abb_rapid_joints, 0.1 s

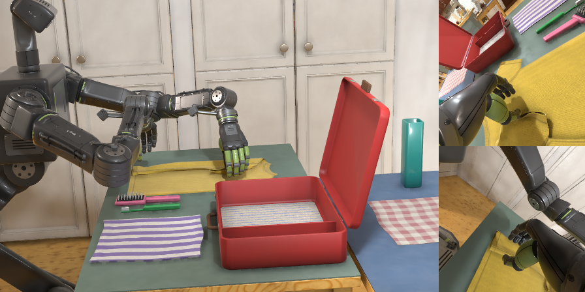R joints 66 35 -68 126 82 -61 -5, 320 25 79, 0 16 -99, 0 99 16, 37, tips 15 21 124, 21 72 126, 4 73 125, -13 73 122, -28 75 109. L joints 70 3 -53 50 76 -76 -44, 589 -43 31, 0 3 -100, -17 99 3, 37, tips 15 -21 124, 21 -73 126, 4 -73 125, -13 -73 122, -28 -75 109. Torso joints 280. Base. Camera 514 -2010 672, 2 96 -28, 100 -4 -5
T_ROB_R: MoveAbsJ [66.0,35.4,-68.5,125.9,82.1,-60.5,-5.4], vmax, fine, tool0;
T_ROB_R: g_MoveTo 36.6;
T_ROB_R: Set_thumb [15.4,20.9,124.2];
T_ROB_R: Set_index [20.9,72.4,125.8];
T_ROB_R: Set_middle [4.0,72.6,125.3];
T_ROB_R: Set_ring [-12.7,72.7,121.8];
T_ROB_R: Set_little [-27.7,75.1,109.2];
T_ROB_L: MoveAbsJ [70.3,2.6,-53.4,50.1,75.5,-75.8,-44.1], vmax, fine, tool0;
T_ROB_L: g_MoveTo 36.6;
T_ROB_L: Set_thumb [15.0,-21.0,124.3];
T_ROB_L: Set_index [20.8,-72.6,125.5];
T_ROB_L: Set_middle [4.2,-72.8,125.2];
T_ROB_L: Set_ring [-12.9,-72.6,121.9];
T_ROB_L: Set_little [-27.6,-75.0,109.0];
Set_torso [279.8];
Set_base [0.0,0.0,0.0];

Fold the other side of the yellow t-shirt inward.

T_ROB_R: MoveAbsJ [67.5,36.1,-67.9,125.8,83.9,-62.3,-5.8], vmax, fine, tool0;
T_ROB_R: Set_index [20.9,72.3,125.8];
T_ROB_R: Set_middle [3.9,73.2,125.1];
T_ROB_R: Set_ring [-12.7,72.7,121.7];
T_ROB_R: Set_little [-27.5,75.3,109.0];
T_ROB_L: MoveAbsJ [69.6,2.7,-53.3,52.2,74.7,-74.6,-41.2], vmax, fine, tool0;
T_ROB_L: g_MoveTo 36.8;
T_ROB_L: Set_thumb [14.9,-21.1,124.3];
T_ROB_L: Set_index [20.6,-73.3,125.0];
T_ROB_L: Set_middle [3.9,-73.6,124.8];
T_ROB_L: Set_little [-27.5,-75.0,109.0];
Set_base [-0.1,0.1,0.0];
